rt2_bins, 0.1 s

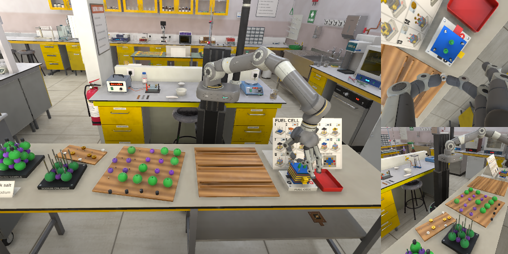R 635 451 165, 0 0 -100, 74 67 0, 9, tips 0 -19 158, 30 95 176, 0 13 160, -30 102 174. Base. Camera 1499 72 775, -86 -13 -49, -17 98 3

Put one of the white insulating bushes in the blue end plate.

0 128 128 128 128 128 128 255 128 128 128 128 128 128 128 128 128 128 128 128 128 128 134
